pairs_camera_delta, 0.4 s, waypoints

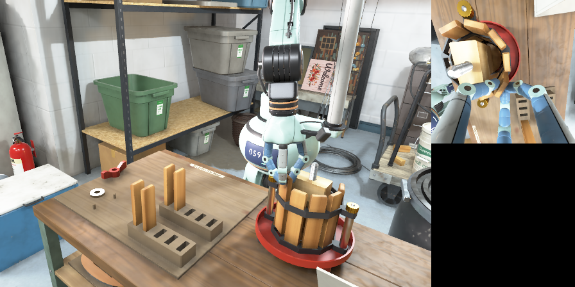R 155 78 711, 8 95 30, -96 16 -23, 7, tips 0 -15 146, 6 8 143, -7 8 143. Base. Camera 549, 4 -92 -39

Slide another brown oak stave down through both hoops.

position x=+0 y=+15 z=+6 rotation rx=+1.8 ry=+2.8 rz=-6.1 grip=-7 thumb thumb_x=+0 thumb_y=+15 thumb_z=-7 index index_x=-9 index_y=-9 index_z=-7 middle middle_x=+9 middle_y=-9 middle_z=-7 | base forward=+0 left=+0 turn_left=+0.0
